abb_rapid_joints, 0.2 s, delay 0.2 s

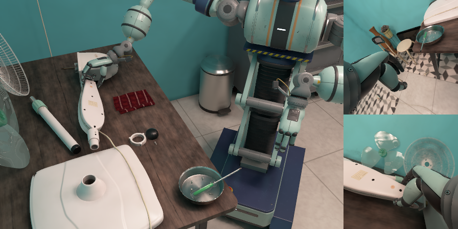R joints 38 105 -76 100 -18 -31 149, 433 -717 82, 54 -16 -83, 53 -70 48, 27, tips 16 17 125, 14 77 125, 6 42 79, -12 49 107. L joints 85 39 -86 116 51 -84 78, 545 107 123, 0 -1 -100, -100 0 0, 31, tips 15 -23 124, 24 -70 125, 7 -70 125, -10 -40 66. Torso joints 292. Camera 1496 97 982, -71 -29 -64, -38 93 0
T_ROB_R: MoveAbsJ [37.5,105.4,-76.2,100.4,-17.8,-31.4,149.2], vmax, fine, tool0;
T_ROB_R: g_MoveTo 27.3;
T_ROB_R: Set_thumb [15.7,17.3,124.6];
T_ROB_R: Set_index [14.1,77.4,125.4];
T_ROB_R: Set_middle [6.0,41.9,79.4];
T_ROB_R: Set_ring [-11.9,49.0,107.3];
T_ROB_L: MoveAbsJ [85.2,38.8,-85.8,115.9,50.6,-84.2,78.3], vmax, fine, tool0;
T_ROB_L: g_MoveTo 31.4;
T_ROB_L: Set_thumb [15.2,-23.4,124.1];
T_ROB_L: Set_index [23.6,-69.7,125.3];
T_ROB_L: Set_middle [6.7,-70.0,124.8];
T_ROB_L: Set_ring [-9.8,-40.5,65.6];
Set_torso [292.1];

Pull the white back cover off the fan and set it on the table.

T_ROB_R: MoveAbsJ [38.0,106.2,-76.2,101.2,-17.9,-30.9,149.4], vmax, fine, tool0;
T_ROB_R: g_MoveTo 12.7;
T_ROB_R: Set_thumb [17.1,41.2,119.4];
T_ROB_R: Set_index [17.0,53.8,120.2];
T_ROB_R: Set_middle [6.0,41.4,82.0];
T_ROB_R: Set_ring [-12.1,53.6,112.5];
T_ROB_L: g_MoveTo 31.8;
T_ROB_L: Set_thumb [15.3,-23.5,124.1];
T_ROB_L: Set_index [23.6,-69.4,125.3];
T_ROB_L: Set_middle [6.7,-69.9,124.8];
T_ROB_L: Set_ring [-9.9,-40.9,65.4];
